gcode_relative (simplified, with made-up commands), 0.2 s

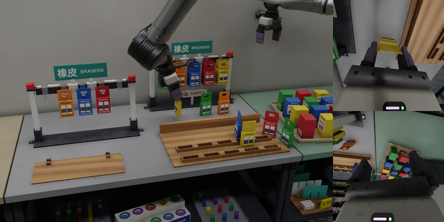R 431 -329 1156, 0 1 -100, 8 -100 -1, 94. L 401 176 988, -8 -33 -94, -97 25 0, 52. Base. Camera -835 868 1583, 80 -42 -43, -46 -89 0

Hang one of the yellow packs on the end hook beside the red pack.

T2 G91 G1 X-22.4 Y42.3 Z16.5 A0.1 B-0.1 C13.9 S47.0
